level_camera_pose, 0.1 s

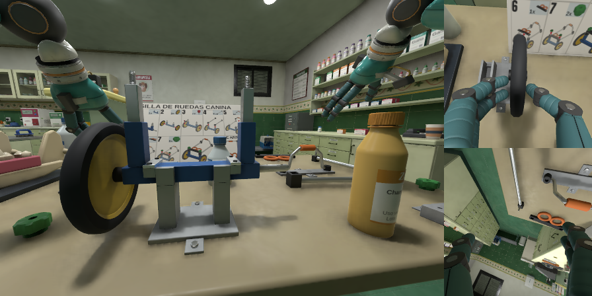R 391 -60 469, 18 68 71, -92 38 -13, 126, tips 0 -75 146, 12 74 147, -12 74 147. L -296 31 379, -7 81 58, 99 0 13, 25, tips 0 20 146, 12 -22 146, -12 -22 146. Base. Head -8 9. Camera 1076, 0 15 99, 100 0 0
R598485367518568571408538487126t500500500i500500500m500500500 L426508345493581558599500513025t500500500i500500500m500500500 B500500500 E500500

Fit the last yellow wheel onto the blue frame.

L426509346493581558599500513015t500494500i500505500m500505500
